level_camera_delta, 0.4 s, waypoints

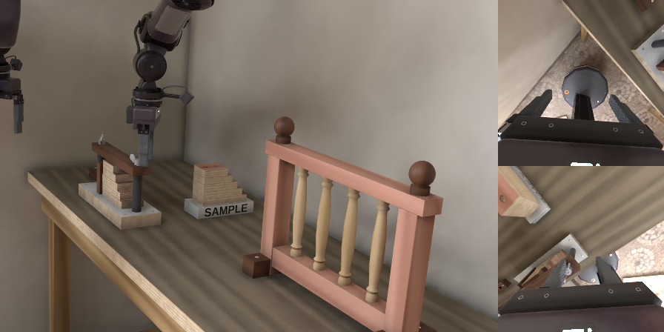R -206 372 1510, -1 100 0, 0 0 -100, 57. L -601 361 1688, 0 100 0, 95 -1 -32, 110. Base. Camera 540, 2 24 97, 100 -7 0

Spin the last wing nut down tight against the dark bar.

R484502480500479500499 L499500500 B500500500
